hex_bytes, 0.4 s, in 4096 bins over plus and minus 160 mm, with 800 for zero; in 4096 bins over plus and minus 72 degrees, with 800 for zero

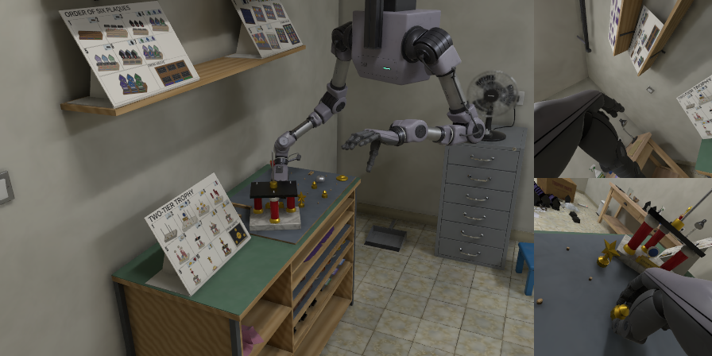R 40 949 2090, 1 100 0, -14 0 -99, 19, tips 16 30 124, 22 65 125, 5 63 125, -11 40 63, -27 38 57. L 265 548 1466, -62 65 -43, 66 73 17, 96, tips 15 12 123, 26 -105 124, 5 -106 125, -16 -106 122, -40 -102 103. Base. Camera 975, -2 38 92, 100 4 0

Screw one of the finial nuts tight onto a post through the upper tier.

76D85854C800800897F548008008008007E87F08007F17EF7FF8017CD7FF8017EE800800800800800800000800800800800800800800800800800800800800800800800800800
